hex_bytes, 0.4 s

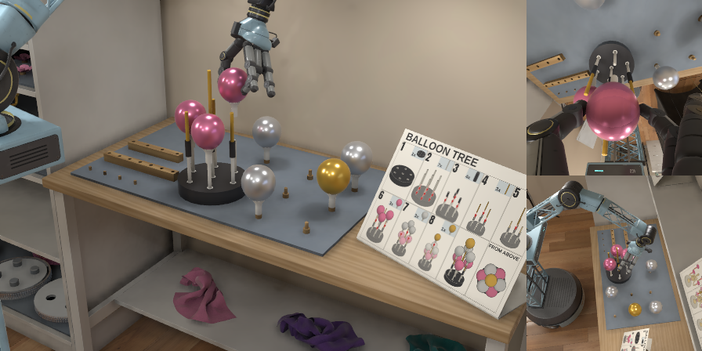R -75 592 1839, -33 91 -26, 60 0 -80, 82, tips 0 -56 176, 30 120 161, 0 50 178, -30 120 161. Camera 910, 0 43 90, 100 0 0

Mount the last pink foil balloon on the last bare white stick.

87380990E800800800797800800800800800800800800800800800800
